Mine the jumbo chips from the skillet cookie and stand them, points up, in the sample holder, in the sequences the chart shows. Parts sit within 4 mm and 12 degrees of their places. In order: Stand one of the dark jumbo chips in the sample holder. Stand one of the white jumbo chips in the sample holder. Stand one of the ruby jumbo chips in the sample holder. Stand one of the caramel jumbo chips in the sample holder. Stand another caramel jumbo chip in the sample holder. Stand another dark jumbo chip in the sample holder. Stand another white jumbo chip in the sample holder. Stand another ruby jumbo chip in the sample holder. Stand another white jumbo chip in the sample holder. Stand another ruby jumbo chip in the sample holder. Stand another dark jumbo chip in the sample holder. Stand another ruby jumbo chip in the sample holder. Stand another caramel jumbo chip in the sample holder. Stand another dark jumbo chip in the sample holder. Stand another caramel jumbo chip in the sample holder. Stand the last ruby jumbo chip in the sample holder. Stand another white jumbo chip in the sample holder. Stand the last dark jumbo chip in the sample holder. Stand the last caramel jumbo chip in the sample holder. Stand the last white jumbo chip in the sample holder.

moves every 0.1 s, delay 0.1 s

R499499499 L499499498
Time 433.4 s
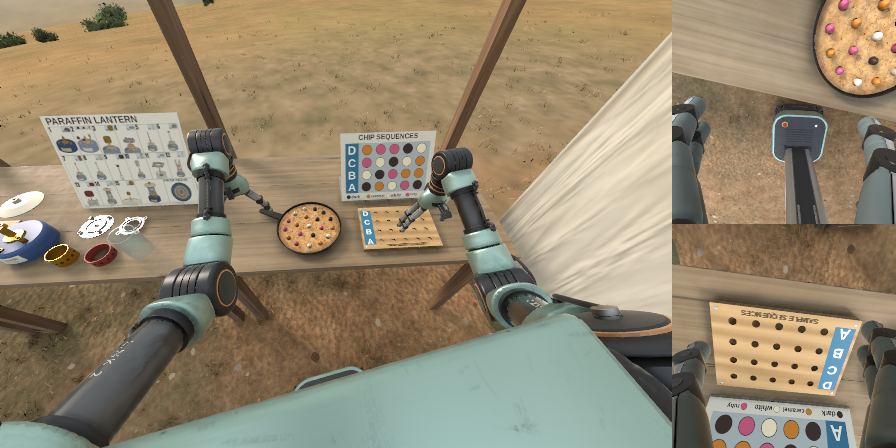C552 R567647366500600500403500476126t500425646i512574647m488574647e583614292 L425633363500600500597500524126t500575645i512426647m488426647e436599288

B504503505
B515509518
R498498499 B528518535
B538526548
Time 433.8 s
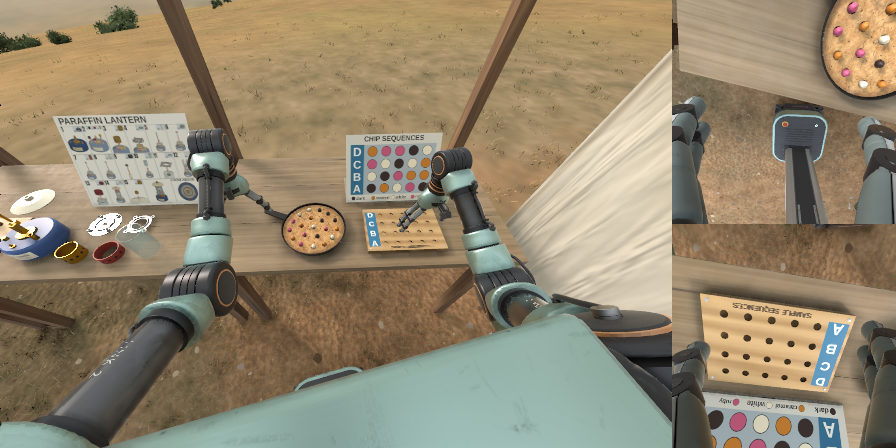C552 R566647367499600500403499476126t500425646i512574647m488574647e582614292 L424632364499600500597501524126t500575645i512426647m488426647e435599290

B544531556
R494499502 B545531556
L499499498 B539526548
B528520536
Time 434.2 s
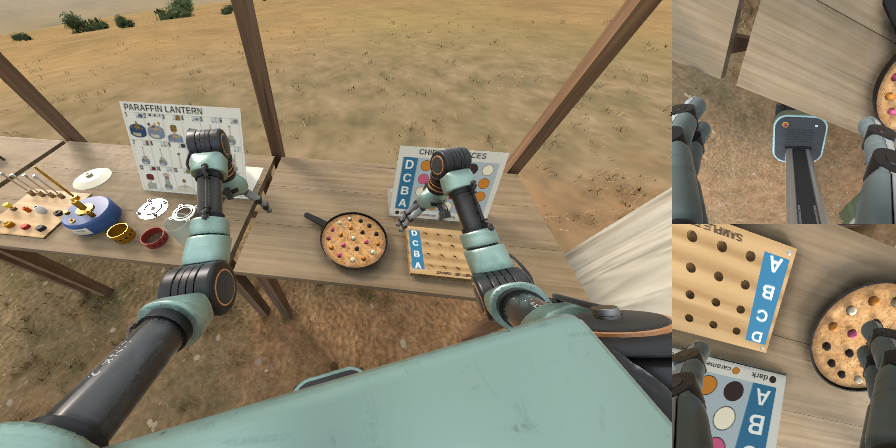C553 R567647365500600499403500476126t500425646i512574647m488574647e587614287 L425634363500600499597500524126t500575645i512426647m488426647e440598285

B514510519
hold
hold
hold
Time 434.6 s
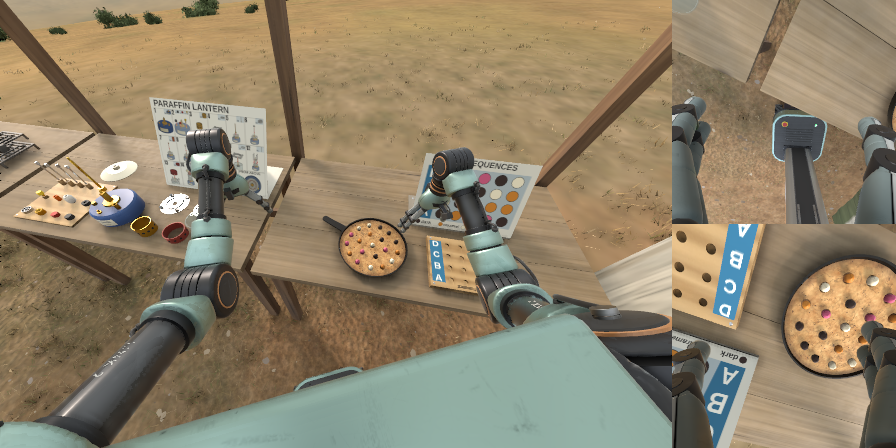C553 R568646365500600500403500476126t500425646i512574647m488574647e584614291 L426632362500600500597500524126t500575645i512426647m488426647e437600287

hold
hold
hold
hold
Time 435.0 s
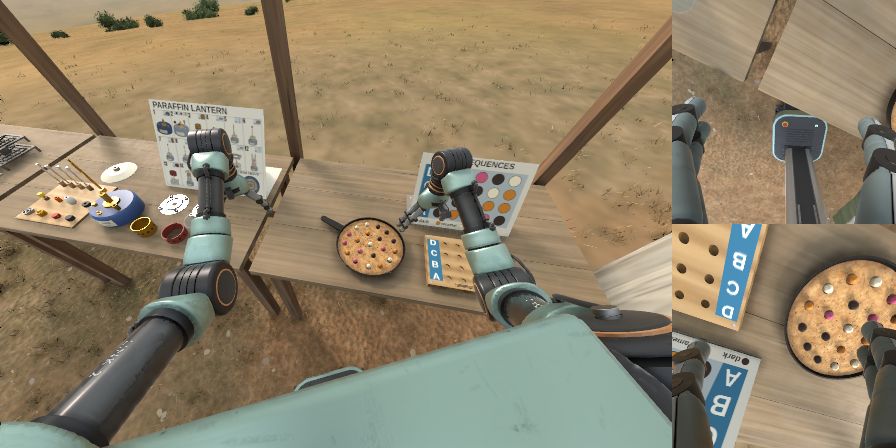C553 R567647366500600499403500476126t500425646i512574647m488574647e582614292 L425633363500600500597500524126t500575645i512426647m488426647e436599288

hold
hold
hold
R499500500500501500500t500506500i500494500m500494500
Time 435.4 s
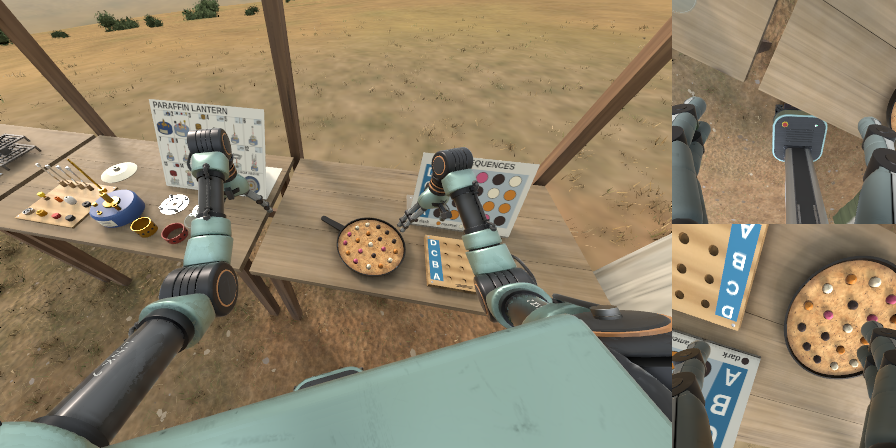C552 R567647366500600500403500476126t500425646i512574647m488574647e582614292 L425632363500600500597500524126t500575645i512426647m488426647e435599288

R497501501500502500500t500512500i500488500m500488500
R496504501500504500500t500511500i500489500m500489500
R496508501500505500500t500509499i500490499m500490499
R496511502500505500500t500507500i500489500m500489500
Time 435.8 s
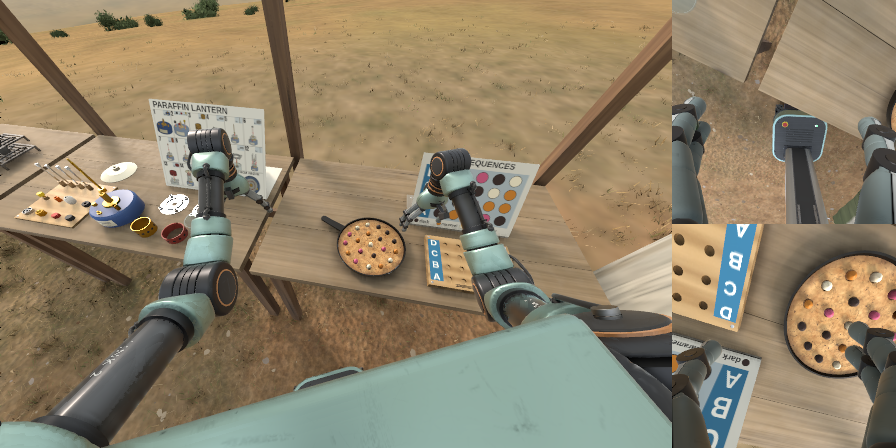C553 R566648366500600499402500480108t500437646i512562647m488562647e582614292 L425633363500600500597500524126t500575645i512426647m488426647e436599288

R495513503501505500500t500506500i500489500m500489500
R494514503501505500500t500506500i500488500m500488500
R494515503500505500500t500507500i500489500m500489500
R495514504500505499500t500507500i500489500m500489500
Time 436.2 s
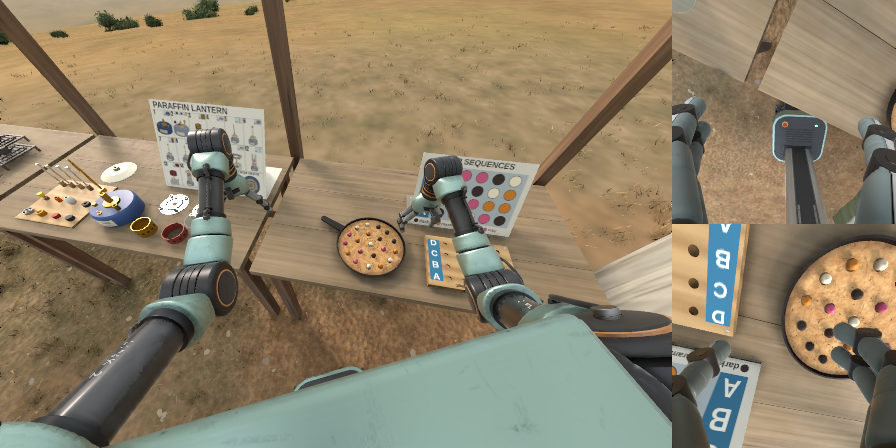C552 R564655368500600500401500488086t500445646i512548647m488548647e578616292 L425633363500600500597500524126t500575645i512426647m488426647e436599288

R494514504500505500500t500508500i500488500m500488500
R494514504501505500500t500509500i500488500m500488500
R494514504501505500500t500509500i500488500m500488500
R494514503500505500500t500509500i500488500m500488500
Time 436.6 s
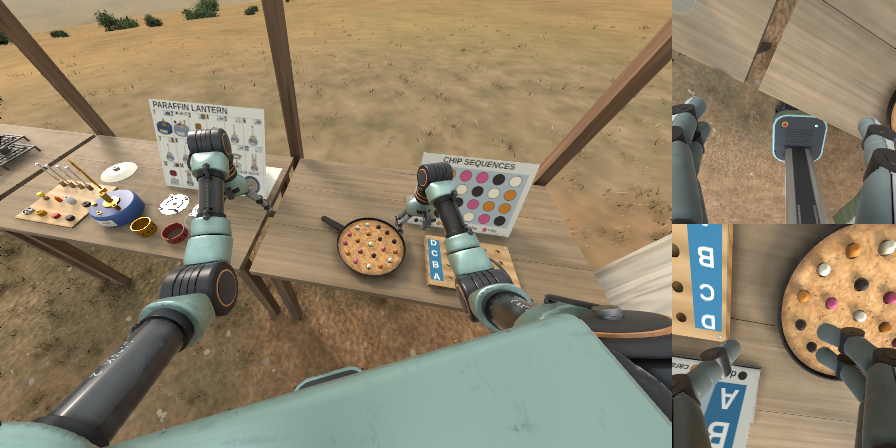C553 R562661371500600500400500495063t500455646i512534647m488534647e574617293 L425633363500600500597500524126t500575645i512426647m488426647e436599288

R495515503500505500500t500510500i500488500m500488500
R495515504501505500500t500512500i500488500m500488500
R494514504501505500500t500512500i500494500m500494500
R494514503500505500500t500513500i500495500m500495500
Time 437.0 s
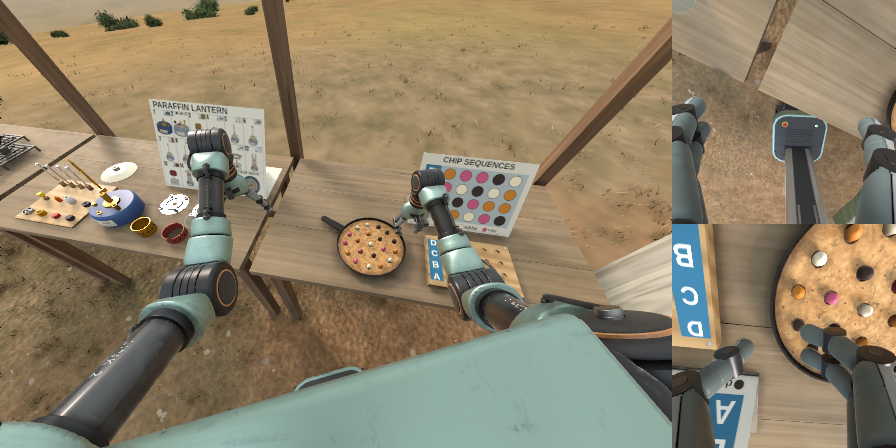C553 R560668373500600500400500503036t500467646i512521647m488521647e571618293 L425633363500600500597500524126t500575645i512426647m488426647e436599288

R494514503500505500500t500510500i500499500m500499500
R495514504500505500500t500508498i500492498m500492498
R495514504501505499500t500504500i500499500m500499500
R495512503501505500500t500507498i500496499m500496499
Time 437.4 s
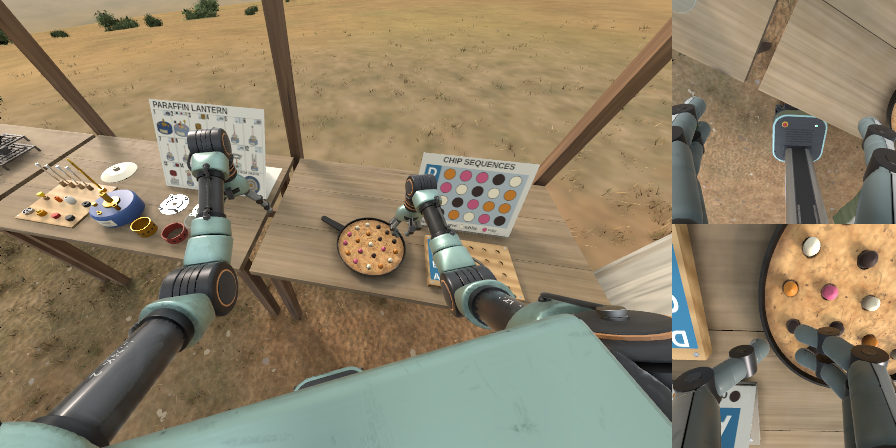C552 R558675375500600499401500510019t500479645i512515646m488515646e567617295 L425633363500600500597500524126t500575645i512426647m488426647e436599288

R496510502500505500500t500502500i500503500m500503500
R498506501500504500500i500502500m500502500
R498503500501503500500
R499500499501502500500t500499501
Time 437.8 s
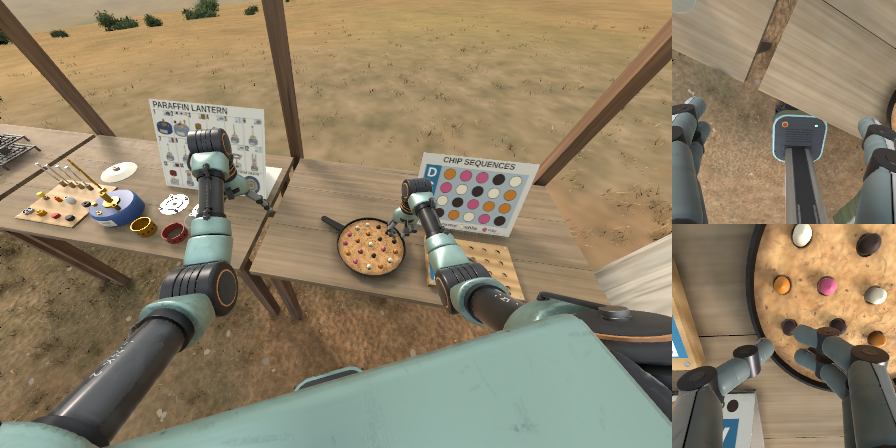C553 R557679376500600500401500517017t500482645i512517646m488517646e564617297 L425633363500600500597500524126t500575645i512426647m488426647e436599288

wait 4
R499498498
hold
R499498498
R499498498
hold
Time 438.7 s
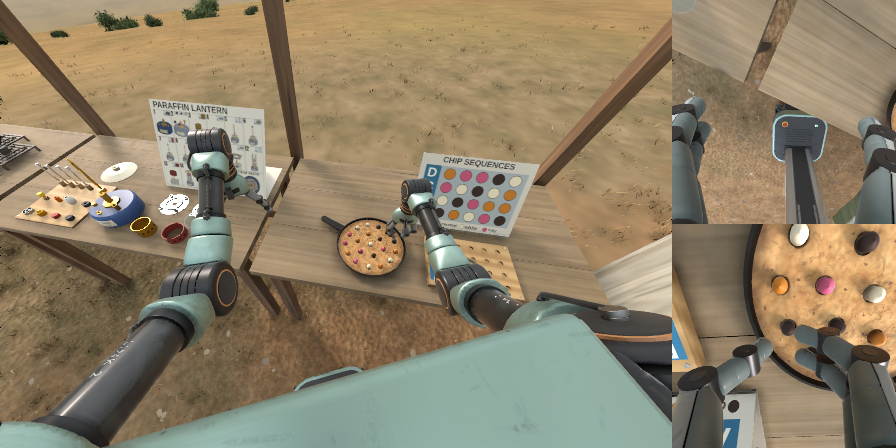C552 R556679376500600500402500518018t500481646i512517646m488517646e564617296 L425633363500600500597500524126t500575645i512426647m488426647e436599288

hold
R499501499
R499503499
R499504500
R499504500
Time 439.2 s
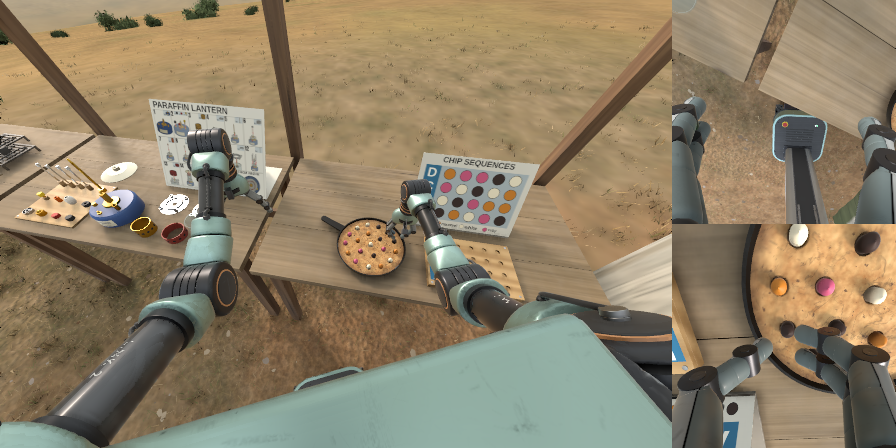C552 R556680376500600500402500518018t500481646i512517646m488517646e564617296 L425633363500600500597500524126t500575645i512426647m488426647e436599288

R499505499
R499505499
R500504499
R500504499
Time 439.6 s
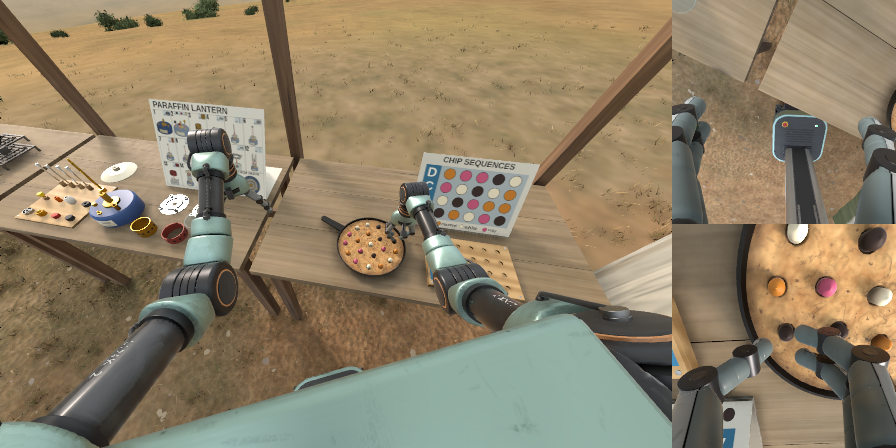C553 R556683376500600500402500518018t500481646i512517646m488517646e563617296 L425633363500600500597500524126t500575645i512426647m488426647e436599288

R500504499
R499504499
R499504499
R499505499
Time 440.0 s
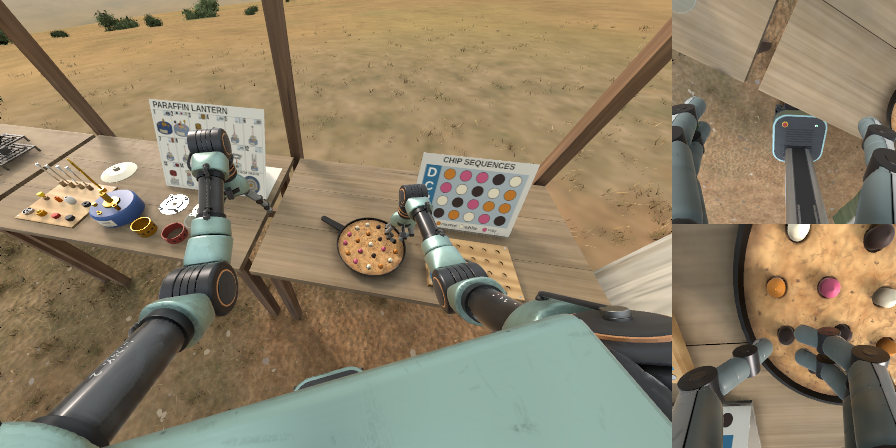C553 R556685376500600500402500518018t500481646i512517646m488517646e563617297 L425633363500600500597500524126t500575645i512426647m488426647e436599288

R500504499
R500504499
R500503499
R499503499
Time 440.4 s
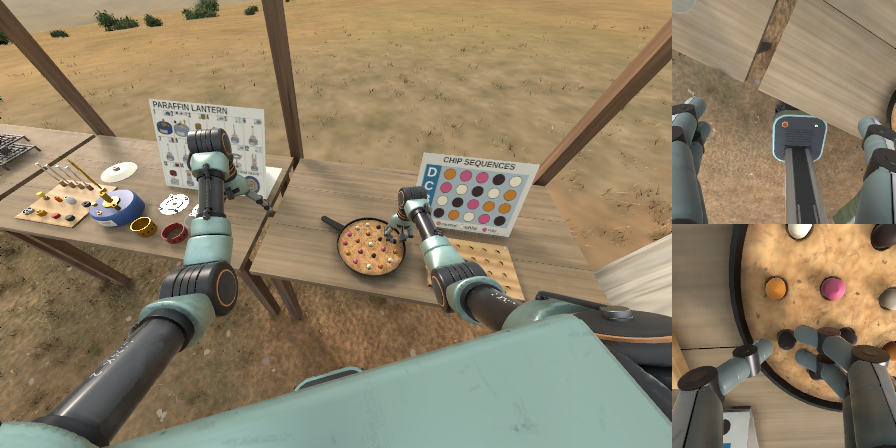C553 R556688376500600500402500518018t500481646i512517646m488517646e562617297 L425633363500600500597500524126t500575645i512426647m488426647e436599288

R499503499
R499503498
R500503498
R500504498
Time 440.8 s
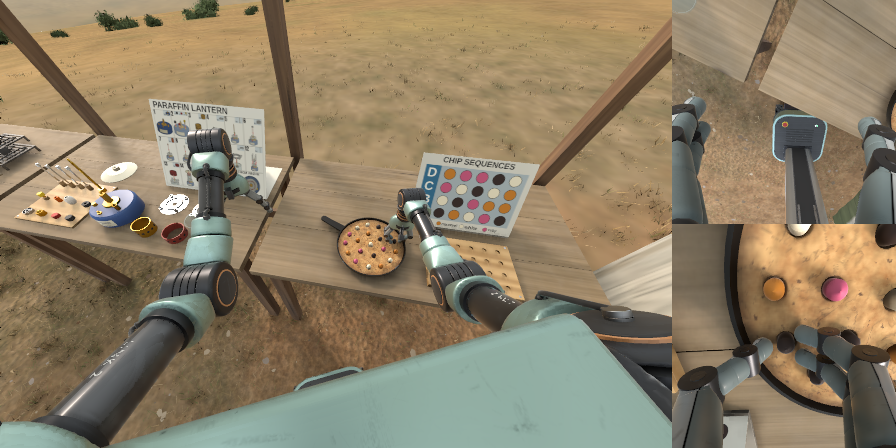C553 R556690376500600500402500518018t500481646i512517646m488517646e562617298 L425633363500600500597500524126t500575645i512426647m488426647e436599288

R500498499
R499498499
hold
hold
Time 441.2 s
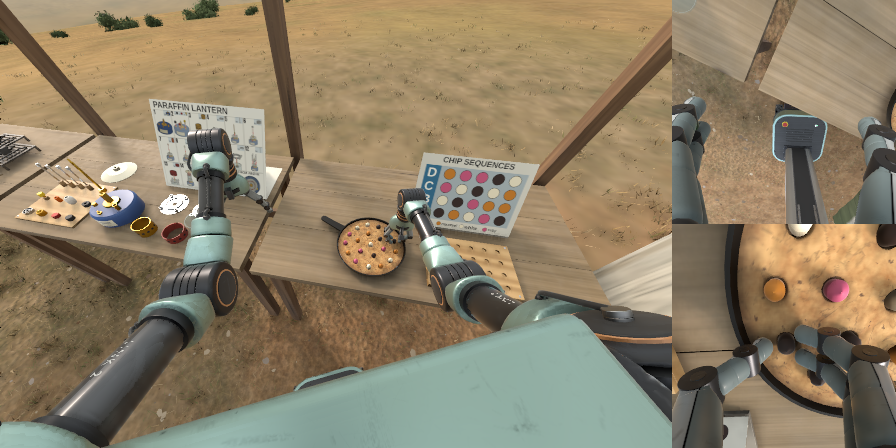C552 R556690377500600500402500518018t500482646i512517646m488517646e562617298 L425633363500600500597500524126t500575645i512426647m488426647e436599288

hold
hold
hold
R500500499t500505500i500497501m500497501
Ri500496501m500496501
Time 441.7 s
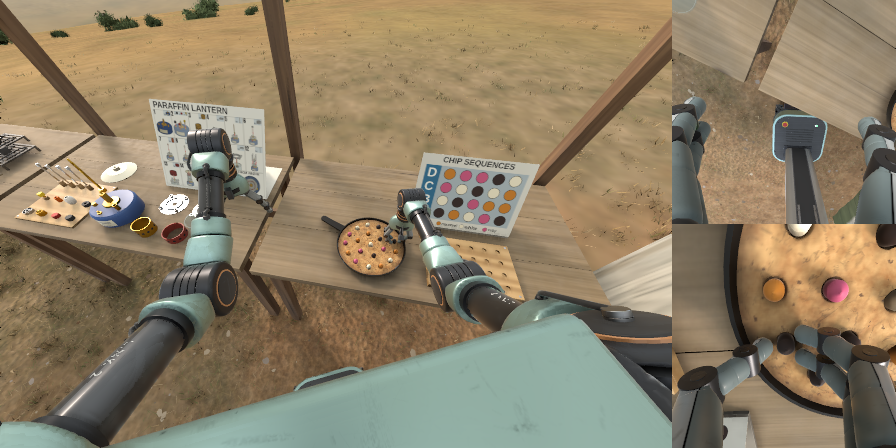C552 R556690376500600500402500518018t500482646i512517646m488517646e562617298 L425633363500600500597500524126t500575645i512426647m488426647e436599288

Rt500505500i500495500m500495500
Rt500499500i500494500m500494500
Ri500494500m500494500
Ri500494500m500499500
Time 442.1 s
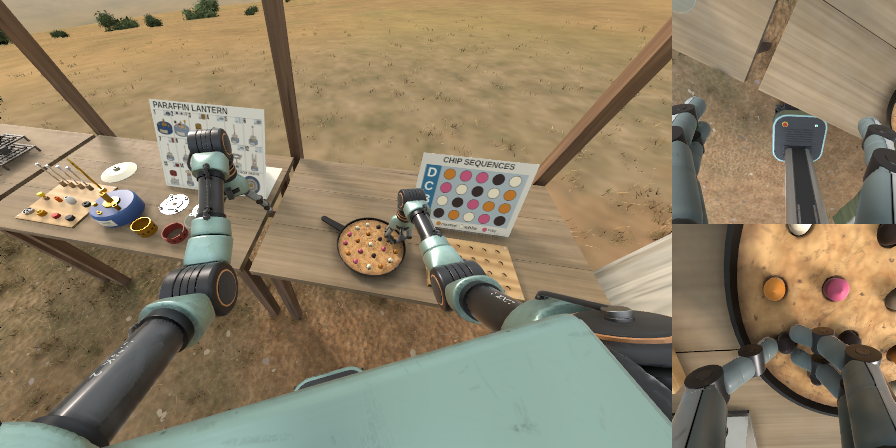C552 R556690377500600500402500518010t500486646i512512647m488513647e562617298 L425633363500600500597500524126t500575645i512426647m488426647e436599288

Ri500494500
Rt500504499i500498499m500497499
Rt500508497i500497498m500494498
Rt500512496i500495497m500491497
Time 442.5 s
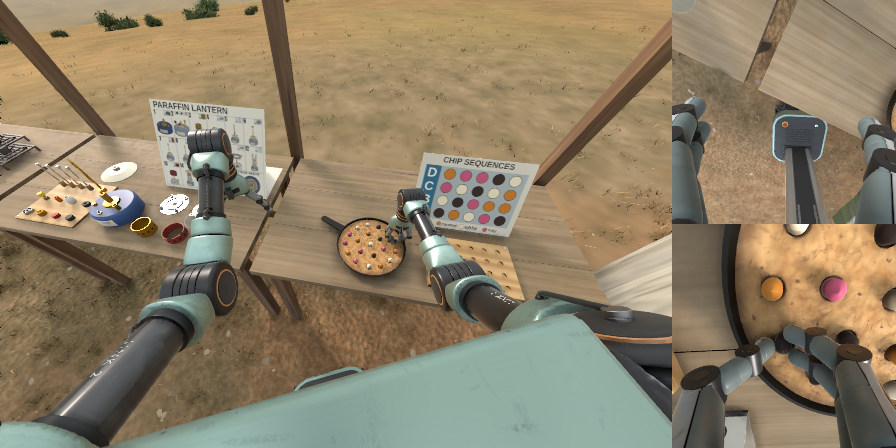C552 R556690377500600500402500518009t500484646i512508647m488511647e562617298 L425633363500600500597500524126t500575645i512426647m488426647e436599288

Ri500494497
hold
Ri500493497
hold
